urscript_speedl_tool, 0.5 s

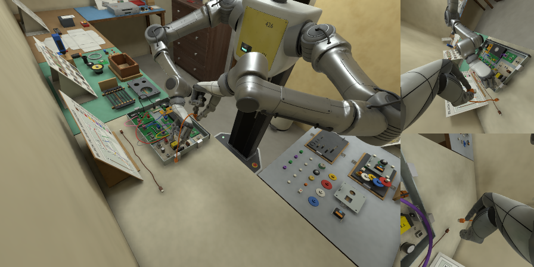R -59 607 501, -40 72 -56, 81 0 -58, 15, tips 15 29 134, 16 73 135, 7 47 80, -11 44 72. L 21 416 460, -35 91 -24, 57 0 -82, 0, tips 17 -39 134, 19 -62 135, 7 -49 67, -12 -47 60. Base. Camera 760, 5 74 67, 100 -7 0

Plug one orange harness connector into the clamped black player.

speedl(in_tool([0.000, 0.000, 0.000, 0.00, 0.00, 0.00]), a=5) # right
rq_move(220) # right
set_thumb([0.000, 0.000, 0.000]) # right
set_index([0.000, 0.000, 0.000]) # right
set_middle([0.000, 0.000, 0.000]) # right
set_ring([0.000, 0.000, 0.000]) # right
speedl(in_tool([0.000, 0.000, 0.000, 0.00, 0.00, 0.00]), a=5) # left
rq_move(254) # left
set_thumb([0.000, 0.000, 0.000]) # left
set_index([0.000, 0.000, 0.000]) # left
set_middle([0.000, 0.000, 0.000]) # left
set_ring([0.000, 0.000, 0.000]) # left
set_base([0.000, 0.000, 0.000])
